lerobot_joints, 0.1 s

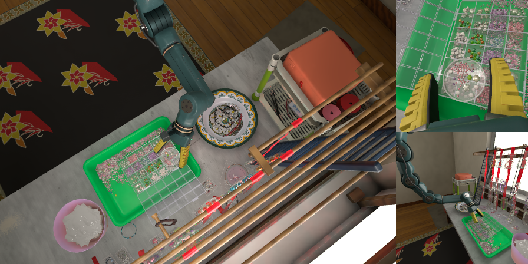R joints 0 1 16 64 -41 -66 77, 436 -188 37, 29 -61 -74, -90 -43 0, 78. Torso joints 10. Base. Camera 652 -229 1048, -23 17 -96, 54 84 2
{"j1.pos": 0.3, "j2.pos": 1.0, "j3.pos": 15.8, "j4.pos": 64.0, "j5.pos": -41.5, "j6.pos": -66.1, "j7.pos": 76.8, "grip.pos": 84, "t1.pos": 9.6, "forward.pos": 0.0, "left.pos": 0.0, "turn_left.pos": 0.0}

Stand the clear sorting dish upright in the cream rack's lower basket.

{"j1.pos": 0.2, "j2.pos": 0.8, "j3.pos": 15.8, "j4.pos": 64.2, "j5.pos": -41.5, "j6.pos": -66.2, "j7.pos": 76.8, "grip.pos": 65, "t1.pos": 9.6, "forward.pos": 0.0, "left.pos": -0.2, "turn_left.pos": 0.0}
